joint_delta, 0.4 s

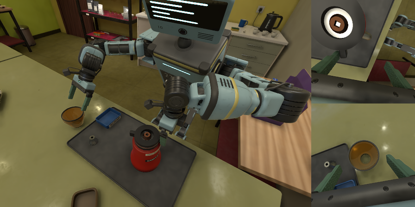R joints 112 55 -72 111 -121 83 58, 604 -281 134, 57 -3 -82, -6 -100 0, 110. L joints 146 37 -103 99 -63 92 -20, 488 172 179, -13 -3 -99, -98 -17 13, 110. Torso joints 337. Base. Camera 821 310 633, -62 -40 -67, -60 80 7

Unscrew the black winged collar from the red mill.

R499500500500499500500500 L503421525545547479559500 B500500500
